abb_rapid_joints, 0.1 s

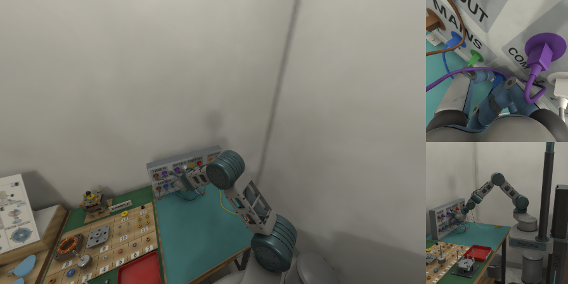R joints 57 -85 38 103 19 -2 111, 694 31 81, 71 2 -71, 2 -100 0, 21, tips 0 -23 158, -23 0 94, 0 17 158, 17 0 122. Torso joints 588. Base. Camera 23 126 762, 78 -35 -51, -41 -91 0
MoveAbsJ [57.1,-85.3,37.8,103.1,18.7,-2.5,110.7], vmax, fine, tool0;
g_MoveTo 20.8;
Set_thumb [0.0,-22.5,157.9];
Set_index [-22.8,0.0,93.8];
Set_middle [0.0,17.3,158.1];
Set_ring [17.2,0.0,122.0];
Set_torso [587.9];
Set_base [0.0,0.0,0.0];

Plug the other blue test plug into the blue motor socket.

MoveAbsJ [58.6,-88.4,33.9,107.1,19.7,-2.1,111.8], vmax, fine, tool0;
Set_index [-23.7,0.0,98.5];
Set_middle [0.0,17.4,158.1];
Set_ring [24.2,0.0,108.2];
